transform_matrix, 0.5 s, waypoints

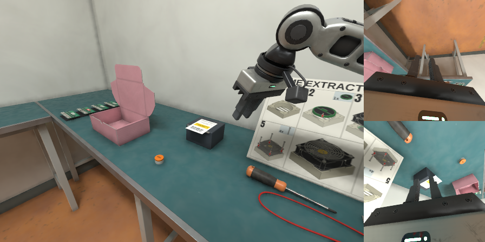R 418 -334 192, 43 0 -90, 0 100 0, 24. L 418 335 192, 44 0 -90, 0 100 0, 24. Base. Head -23 24. Camera 125 -36 342, 84 -36 -41, -39 -92 0
right matrix: -0.901 -0.003 0.435 0.418 -0.002 1.000 0.003 -0.334 -0.435 0.002 -0.901 0.192; gripper: 0.024
left matrix: -0.897 -0.002 0.442 0.418 -0.001 1.000 0.003 0.335 -0.442 0.003 -0.897 0.192; gripper: 0.024
base: 0.000 0.000 0.000
head: -0.400 0.419

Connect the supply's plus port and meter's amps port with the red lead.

right matrix: -0.901 -0.003 0.435 0.417 -0.002 1.000 0.003 -0.336 -0.435 0.002 -0.901 0.192
left matrix: -0.897 -0.002 0.441 0.419 0.000 1.000 0.004 0.334 -0.441 0.003 -0.897 0.192
base: 0.000 0.000 -0.210
